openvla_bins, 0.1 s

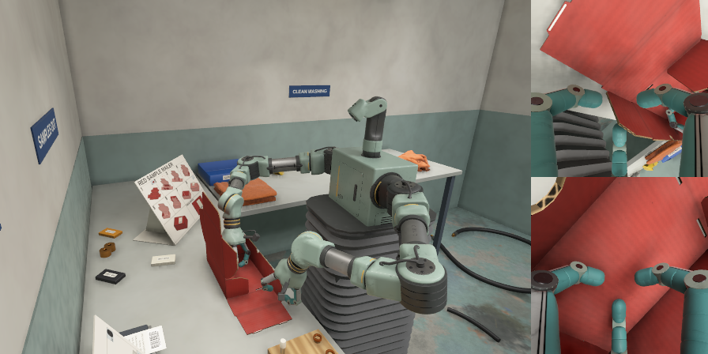R -111 330 1155, 6 100 1, -75 5 -66, 40, tips 0 -28 133, 24 14 132, -25 13 132. L 42 351 998, -30 70 65, -95 -14 -28, 44, tips 0 30 133, 26 -15 133, -26 -15 133. Base. Camera 701, 2 -94 -33

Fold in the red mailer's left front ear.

128 128 128 128 128 128 97 128 128 128 128 128 128 128 128 128 117 128 127 128 128 128 80 128 128 128 128 128 128 128 128 128 128 128 128
